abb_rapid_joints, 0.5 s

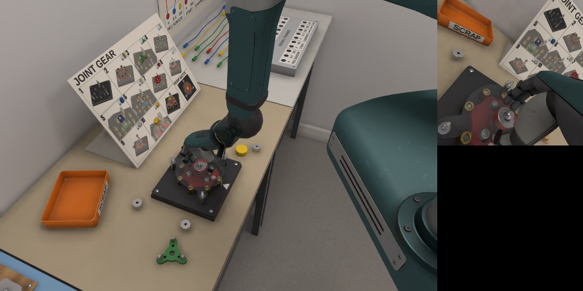R joints -46 72 107 -36 0, 389 363 76, 0 0 -100, 69 72 0, 44, tips 15 18 124, 24 76 125, 7 77 125. Torso joints 936. Base. Camera -177 401 733, 69 -11 -72, -15 -99 1
MoveAbsJ [-46.1,72.1,107.3,-36.4,0.0], vmax, fine, tool0;
g_MoveTo 43.6;
Set_thumb [15.1,17.7,124.1];
Set_index [24.1,75.9,125.2];
Set_middle [6.7,76.7,125.1];
Set_torso [936.2];
Set_base [0.0,0.0,0.0];

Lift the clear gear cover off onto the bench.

MoveAbsJ [-46.1,72.2,107.3,-36.5,0.0], vmax, fine, tool0;
g_MoveTo 29.3;
Set_thumb [15.1,28.0,123.1];
Set_index [23.2,69.0,124.3];
Set_middle [6.7,69.8,124.3];
